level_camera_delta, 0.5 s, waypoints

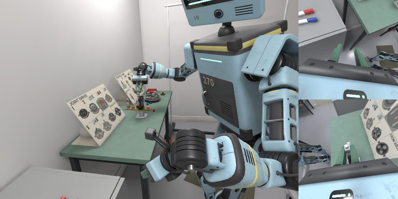R -103 338 1175, -17 64 -75, -98 0 22, 14. L -22 381 430, -46 71 53, 75 0 66, 41. Base. Camera 1354, -2 33 94, 100 7 0

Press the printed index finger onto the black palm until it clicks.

R500516500500500500486 L500500500 B500500500
